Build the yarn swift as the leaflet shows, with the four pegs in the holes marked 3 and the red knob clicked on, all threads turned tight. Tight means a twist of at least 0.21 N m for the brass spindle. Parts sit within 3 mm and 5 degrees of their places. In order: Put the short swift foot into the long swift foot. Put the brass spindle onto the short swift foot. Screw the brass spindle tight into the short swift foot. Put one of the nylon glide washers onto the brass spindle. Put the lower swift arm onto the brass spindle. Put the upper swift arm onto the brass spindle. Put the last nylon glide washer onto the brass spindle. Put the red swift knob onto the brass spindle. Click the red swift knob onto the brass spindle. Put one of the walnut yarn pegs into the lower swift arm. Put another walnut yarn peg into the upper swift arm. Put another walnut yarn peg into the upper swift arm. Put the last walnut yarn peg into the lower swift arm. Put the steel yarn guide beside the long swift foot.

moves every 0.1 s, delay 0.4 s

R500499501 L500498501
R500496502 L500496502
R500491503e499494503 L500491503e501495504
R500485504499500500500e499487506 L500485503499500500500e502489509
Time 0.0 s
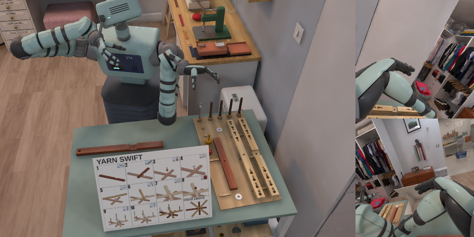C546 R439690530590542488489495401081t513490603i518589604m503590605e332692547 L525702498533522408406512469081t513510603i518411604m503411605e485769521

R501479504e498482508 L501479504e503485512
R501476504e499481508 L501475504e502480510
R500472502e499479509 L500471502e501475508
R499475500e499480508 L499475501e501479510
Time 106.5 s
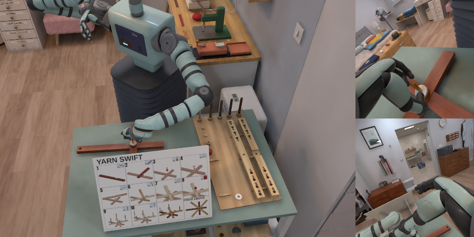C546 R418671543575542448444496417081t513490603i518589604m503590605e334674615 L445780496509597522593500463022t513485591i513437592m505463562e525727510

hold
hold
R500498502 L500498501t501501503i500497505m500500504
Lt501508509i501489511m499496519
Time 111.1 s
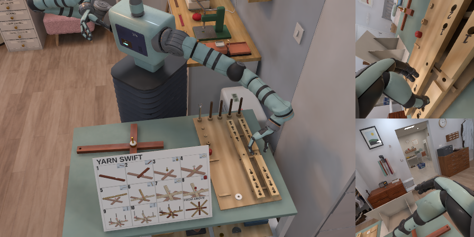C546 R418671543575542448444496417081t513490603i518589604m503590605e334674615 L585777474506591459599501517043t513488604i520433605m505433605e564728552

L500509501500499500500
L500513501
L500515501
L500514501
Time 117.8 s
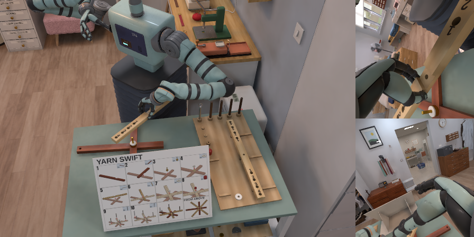C546 R418671543574542448444496417081t513490603i518589604m503590605e334674615 L458760512478595477575501434026t513480604i520442605m506442605e550736534

L481516479
L490514490
L496508497
hold
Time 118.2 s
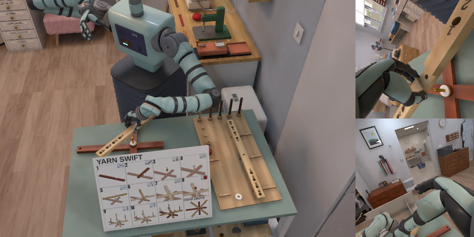C546 R418671543574542448444496417081t513490603i518589604m503590605e334673615 L445765495478595477575502434026t513480604i520442605m506442605e534740521

hold
hold
L499499501
L499500501500500499500
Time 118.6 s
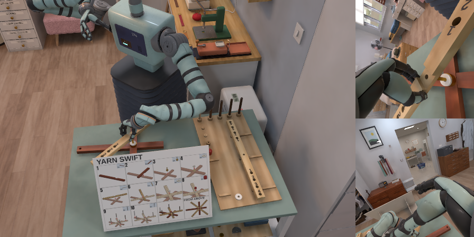C546 R418671543574542448444496417081t513490603i518589604m503590605e334673615 L441771490478595477575502434026t513480604i520442605m506442605e527744519

L500500501
L500501501
L500501502500500499500
L500501502
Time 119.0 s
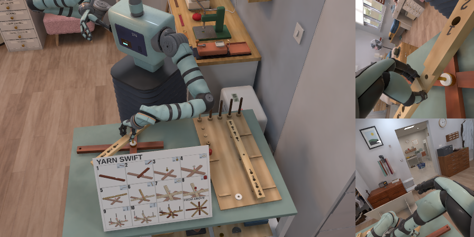C546 R418671543575542448444496417081t513490603i518589604m503590605e334674615 L441771490478595476576501434026t513480604i520442605m506442605e527744519

L500501501m498516494
L500502501
L500502502
L500502502
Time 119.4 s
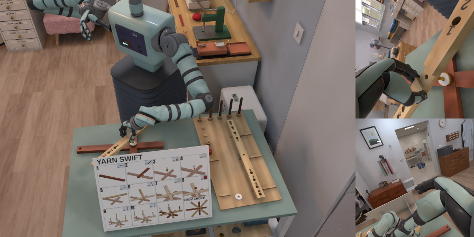C546 R418671543575542448444496417081t513490603i518589604m503590605e334674615 L441772490479595476576500435026t513480604i520442605m506442605e527745519

L500503502
L500503501
L500503501
L500503501
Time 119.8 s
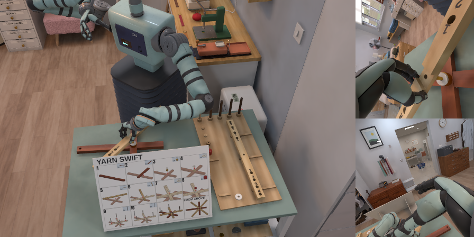C546 R418671543575542448444496417081t513490603i518589604m503590605e334674615 L441774490479595476576500434026t513480604i520442605m504442605e526745520

L499503502
L499503502
L500503501t501470489i499516495m500514494
L500504501
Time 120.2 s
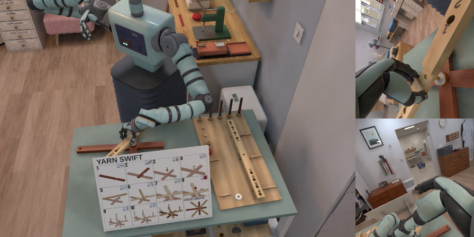C546 R418671543575542448444496417081t513490603i518589604m503590605e334674615 L441776490479595476576500434026t514480604i519442605m504442605e526747520

L500503501500500500500
L500503501
L500503501
L500504501
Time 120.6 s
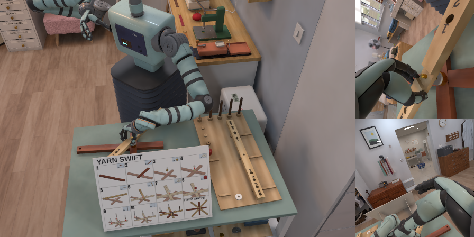C546 R418671543575542448444496417081t513490603i518589604m503590605e334674615 L441779490479595477576501434026t514480604i520442605m504442605e526748521

L500504501
hold
hold
hold
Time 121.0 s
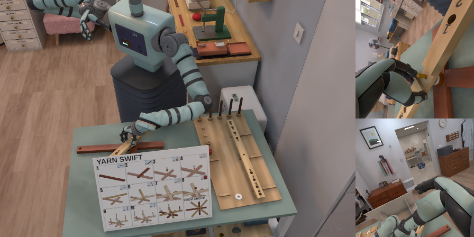C546 R418671543575542448444496417081t513490603i518589604m503590605e334674615 L441781490479595477576501434026t513481604i520442605m504442605e526749522

Lt500484496i499508498m500507498
Lt501500500i500500501m500501500
Lt500501500i500499500m500499500
Lt500501500i500498500m500498500
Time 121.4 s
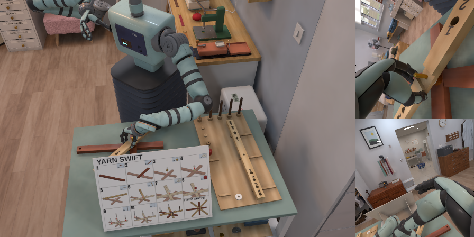C546 R418671543575542448444496417081t513490603i518589604m503590605e334674615 L441782490479595477576501434026t513481604i521442605m504442605e526750522

Lt499501499i500498499
Lt500502500i500497500m500497500
Lt500508500i500493500m500492500
L500499502t500506500i500494500m501493500
Lt500503500m501496500
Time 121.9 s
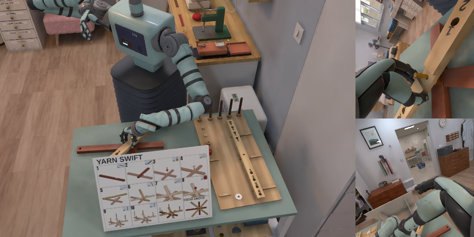C546 R418671543575542448444496417081t513490603i518589604m503590605e334674615 L441782490479595477576501434030t513483605i521440606m504441605e526750522

Li499499500
L500492501
L500482501
L499473501i500499500m500499500
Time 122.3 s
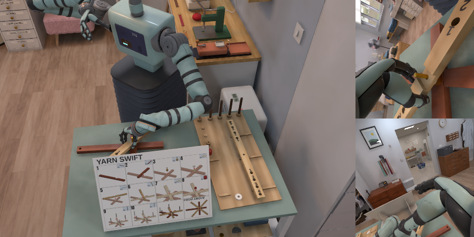C546 R418671543575542448444496417081t513490603i518589604m503590605e334674615 L441782490479595477576501434042t513488604i521434606m504434605e526750522

L499467501
L505470501e503487493
L514479499
L526487497
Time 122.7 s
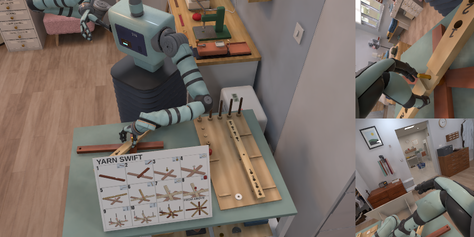C546 R418671543575542448444496417081t513490603i518589604m503590605e334674615 L441779490479595477576501435043t513489604i520433606m505433605e526748521

L538491495
L547493494
L551495493
L552496492500498500500
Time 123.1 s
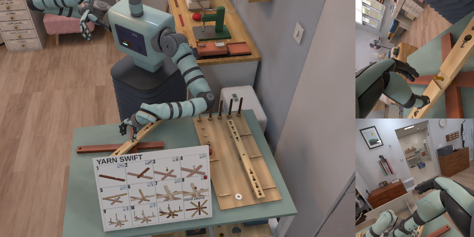C546 R418671543575542448445496417081t513490603i518589604m503590605e334674615 L443768490479595476576500435044t513489604i520432606m505432605e529742519

L552496492500495499500e526492522
L552496493500491499500e525493524
L551497493501486499500e524493526
L551498493501484499500
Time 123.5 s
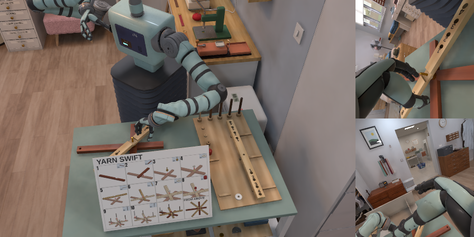C546 R418671543575542448445496417081t513490603i518589604m503590605e334674615 L463765487479595476576501435044t513489604i520432606m505432605e542736525

L552498493500484499500
L552500493500483499500
L551503492500483499500
L551505492500483499500
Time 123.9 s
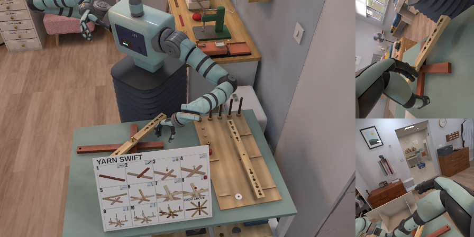C546 R418671543575542448445496417081t513490603i518589604m503590605e334674615 L485764483482595474584501445044t513489604i520432606m505432605e554732536

L552506492500483499500
L552507492500483499500
L551508492500483499500
L551508493500483498500
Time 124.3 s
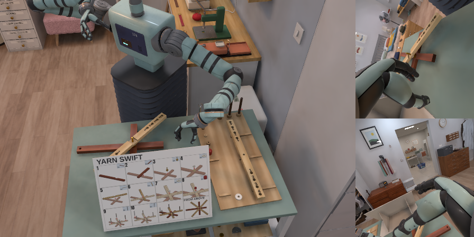C546 R418671543575542448445496417081t513490603i518589604m503590605e334674615 L508764479488595471595502467044t513489604i520432606m505432605e561732548

L552508493500483498500
L552508493500484499500
L551508493500487499500
L550508493500491499500
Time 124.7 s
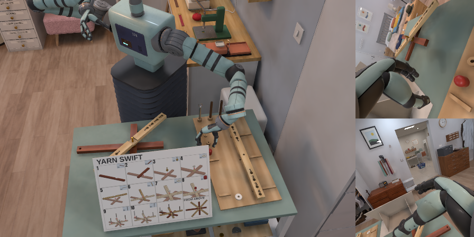C546 R418671543575542448445496417081t513490603i518589604m503590605e334674615 L531767475496595469600501492044t513489604i520432606m505432605e564733555

L546509493
L538510495
L527509497
L516506499
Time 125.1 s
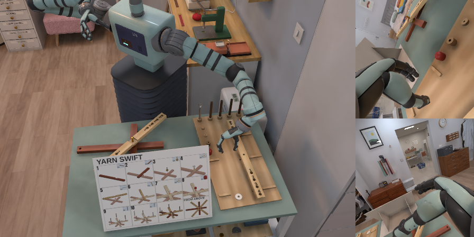C546 R418671543575542448444496417081t513490603i518589604m503590605e334674615 L553771472504595470599501514044t513489604i520432606m505432605e564733556

L507502501
hold
hold
hold
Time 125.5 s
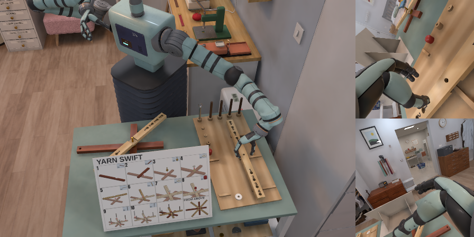C546 R418671543574542448444496417081t513490603i518589604m503590605e334674615 L570776469504595470599501517044t513489604i520432606m505432605e561732549

L500505501
L500510501499499500500
L500514501
L500515501
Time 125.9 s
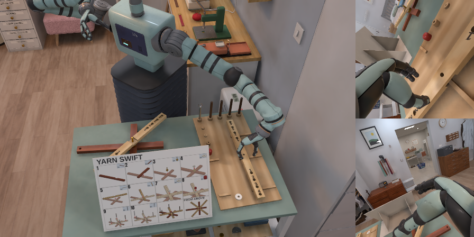C546 R418671543575542448444496417081t513490603i518589604m503590605e334674615 L572776469505595470598500517044t513489604i520432606m505432605e561732547

L500514501
L500512502t500497500i500503500m500503500
L500508502t500495500i500505500m500505500
L499504501i500505500m500505500
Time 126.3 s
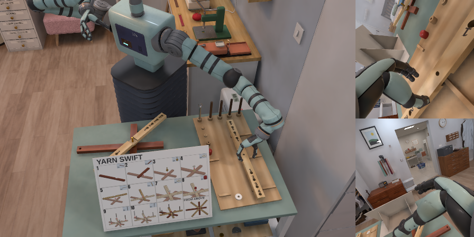C546 R418671543575542448444496417081t513490603i518589604m503590605e334674615 L572781468506595469598500518044t513489604i520432606m505432605e560734547

L500501501t500496500i500505500m500505500
L500499502t500496500i500506500m500505500
Lt500496500i500506500m500505500
Lt499496500i500506500m500506500
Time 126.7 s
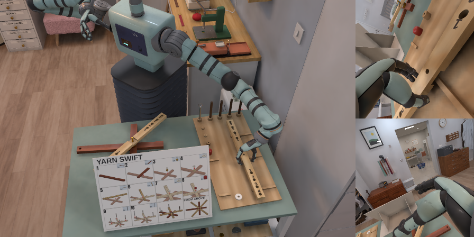C546 R418671543575542448444496417081t513490603i518589604m503590605e334674615 L572787468505595469598500518040t513487604i520434606m505435605e558737546

Lt500495499i500503499m500503499
Lt501483496i499508498m500507497
Lt503472490i498513495m500512494
Lt503469488i498515495m500513494
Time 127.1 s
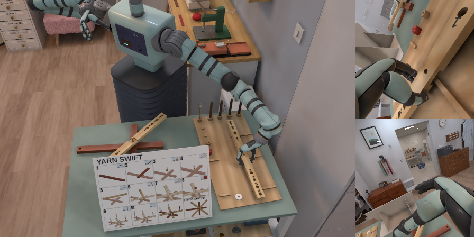C546 R418671543575542448444496417081t513490603i518589604m503590605e334674615 L572788468506595469598500518030t513483605i520440606m505440606e558737546

Lt503469488i498516495m499515494
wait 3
L500495501
L500492501
L499488502
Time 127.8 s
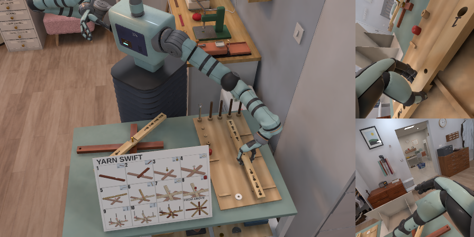C546 R418671543575542448444496417081t513490603i518589604m503590605e334674615 L572788468506595469598500518026t513480604i520442605m505442605e558737546

L499484502
L499480501
L499477501
L500479502
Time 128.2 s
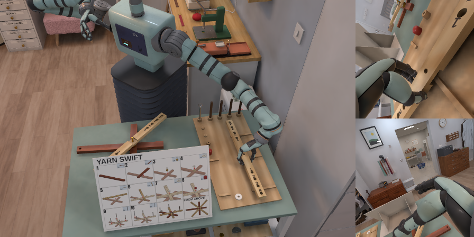C546 R418671543575542448444496417081t513490603i518589604m503590605e334674615 L572787468506595469598500518026t513480604i520442605m505442605e558737546

L500483502
L499489501
hold
hold
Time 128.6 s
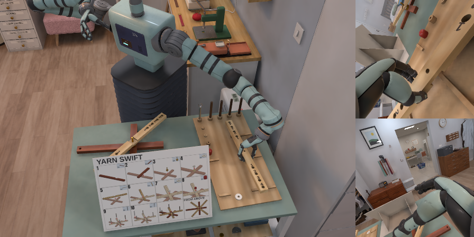C546 R418671543575542448444496417081t513490603i518589604m503590605e333674615 L572780468506595469598500518026t513480604i520441605m505442605e560734548

hold
L500486502
L499473503
L497461504
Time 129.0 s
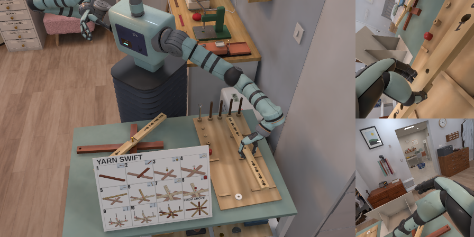C546 R418671543575542448444496417081t513490603i518589604m503590605e334674615 L572776468506595469598500518026t513480604i520441605m505442605e561732548

L495452506
L492448510501498500500
L487448513501496500500
L480456520501495501500
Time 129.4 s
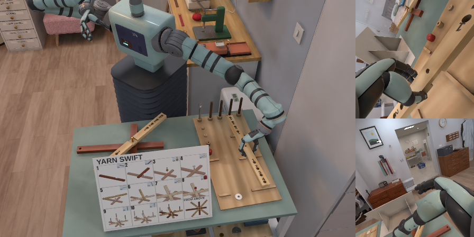C546 R418671543575542448444496417081t513490603i518589604m503590605e334674615 L572770469506595469598500518026t513480604i520441605m505442605e562729549

L473465526501494502500
L466479530501493502500
L460492532502493502500
L456503530502493502500
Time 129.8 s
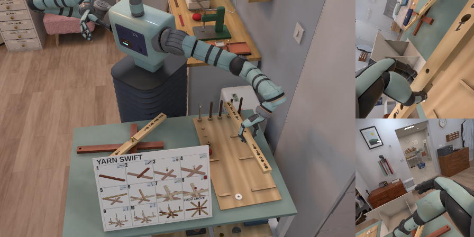C546 R418671543575542448445496417081t513490603i518589604m503590605e333674615 L569749472507595470598499521026t513480604i520441605m504442605e567720555

L454512526501493502500
L454519522501492502500
L454523519502492502500
L454525517502493502500
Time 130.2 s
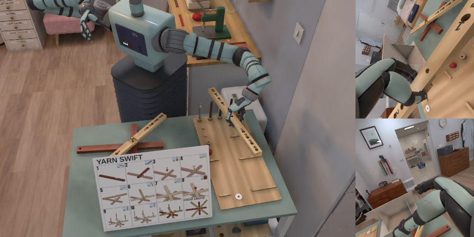C546 R418671543575542448445496417081t513490603i518589604m503590605e334674615 L554740484510595472595500531026t513480604i520441605m504442605e571719570

L454526516501493501500t502471489i498517495
L453526514501493501500
L452524511501493502500e495514488
L450521507501493502500e494515478
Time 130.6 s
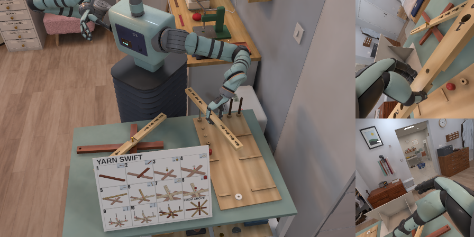C546 R418671543575542448444496417081t513490603i518589604m503590605e334674615 L534748493512596475591500542026t513480604i520441605m504442605e571724579

L448517504501493502500e492512467
L446513501501493501500e489509456
L445509498501493501500e485506447
L445504494501492502500e477503439
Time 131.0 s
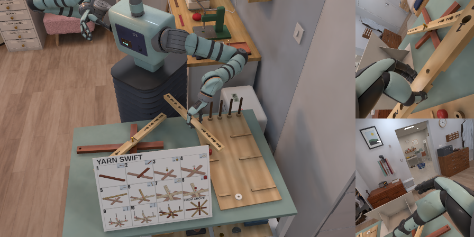C546 R418671543574542448444496417081t513490603i518589604m503590605e334674615 L514760499514597478585500552026t513480604i519442605m504442605e570729577

L445500490501492502500e470502436
L445497488501493502500e462502437
L447495486500493501500e456508443
L450497486500493501500e451516454
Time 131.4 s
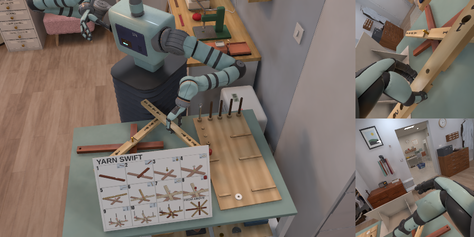C546 R418671543574542448444496417081t513490603i518589604m503590605e334674615 L491767499515597481579499561026t513480604i519442605m504442605e565733559

L453499488501494502500
L465503492500495502500
L477507496500497501500
L489504499500499501500
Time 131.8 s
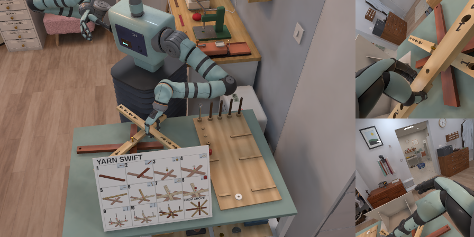C546 R418671543574542448444496417081t513490603i518589604m503590605e334674615 L468768493517597485571499570026t513480604i519442605m504442605e549735532

hold
L499498501
hold
hold
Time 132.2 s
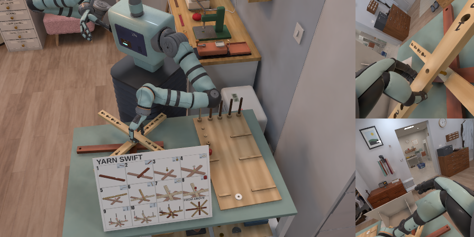C546 R418671543574542448444496417081t513490603i518589604m503590605e334673615 L453771489517598487565499576026t513480604i519442605m504442605e533742522

L500500502501500501500t501470488m500514495
L500503502501500502500
L500503502501499502500
L500503501
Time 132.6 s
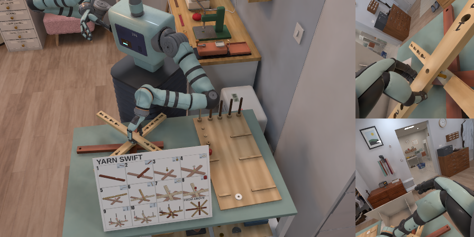C546 R418671543574542448444496417081t513490603i518589604m503590605e334674615 L452771489516598487565499576026t513480604i519442605m504442605e532743521

L500504501500500501500
L500504502
L500503502
L500503501
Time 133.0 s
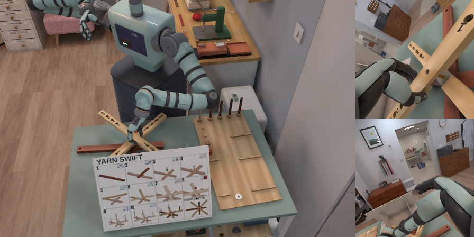C546 R418671543575542448444496417081t513490603i518589604m503590605e334674615 L452773489514598488565500576026t512480604i519442605m505441605e533743522

L500503501
L500502501
L500502501500500499500
L500503501499500498500
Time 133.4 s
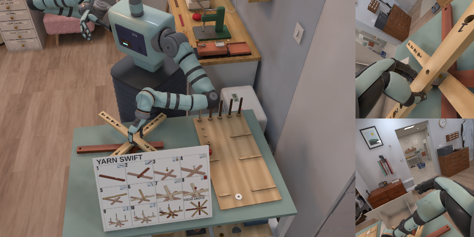C546 R418671543575542448444496417081t513490603i518589604m503590605e334674615 L452775489514598488565500576026t511480604i519442605m505441605e534745524

L500503501498500498500t504471489
L500504501
L500504501
L500503501
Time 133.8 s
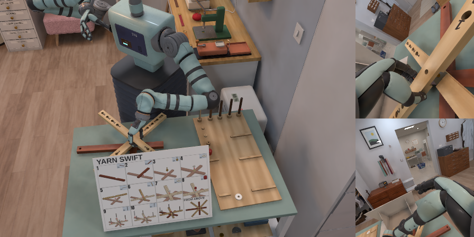C546 R418671543575542448444496417081t513490603i518589604m503590605e334674615 L452777489514598489565500576026t511480604i519442605m505441605e533746524

L500501501
L499499500
L500498500
hold
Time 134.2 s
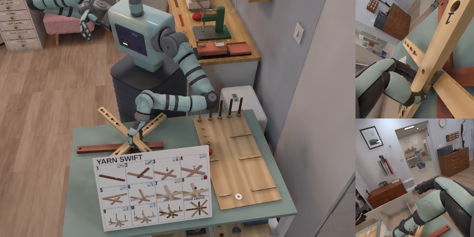C546 R418671544575542448444496417081t513490603i518589604m503590605e334674615 L452779489516598487565500576026t512480604i519442605m505441605e533747525

L501498501
L502499501
L501499502
hold
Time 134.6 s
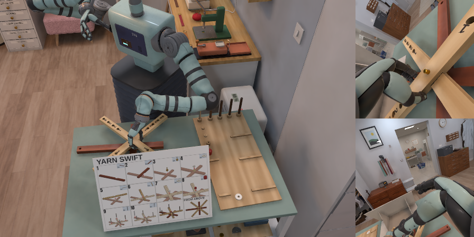C546 R418671543575542448444496417081t513490603i518589604m503590605e334674615 L452780488516598487565500576026t512480604i519442605m505441605e533747525

L499498502
hold
L499498501
L499498500
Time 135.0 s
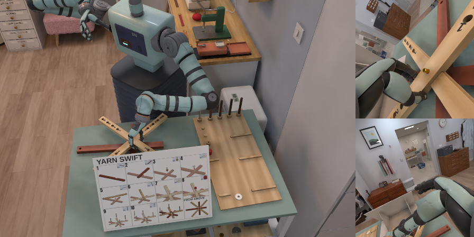C546 R418671543575542448444496417081t513490603i518589604m503590605e334674615 L452780489516598487565500576026t513480604i519442606m505442605e533747525

hold
L501498500
hold
L501498502
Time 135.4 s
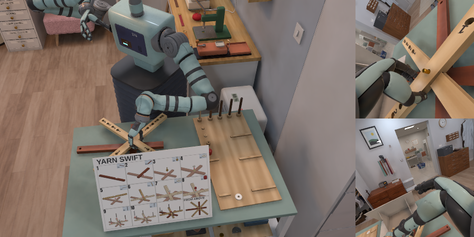C546 R418671543575542448444496417081t513490603i518589604m503590605e334674615 L452780489516598487565500576026t513480604i519442606m505442605e533748525

hold
L500499503
hold
L499498502
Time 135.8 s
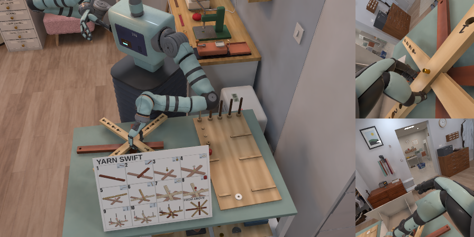C546 R418671543575542448444496417081t513490603i518589604m503590605e334674615 L452781488516598487565500576026t512480604i519442606m505442605e533748525

L499499501501500501500
L500501500502500502500
L500502500501500502500
L500502501
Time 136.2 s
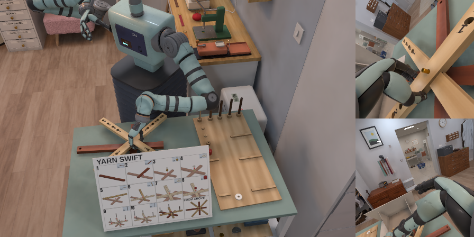C546 R418671543575542448444496417081t513490603i518589604m503590605e334674615 L452781489516598487565500576026t512480604i519442606m505442605e533748525

L500501501
L500500501
hold
hold
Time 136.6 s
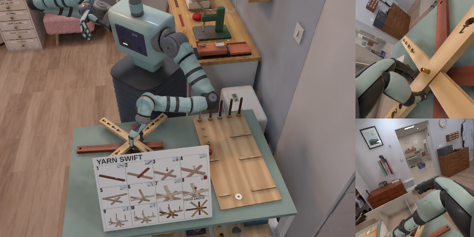C546 R418671543575542448444496417081t513490603i518589604m503590605e334674615 L452782489514598489565500576026t512480604i519442606m505442605e533748526

hold
hold
Lt503478494i499512497m500510497
Lt501494499i500504499m500503499
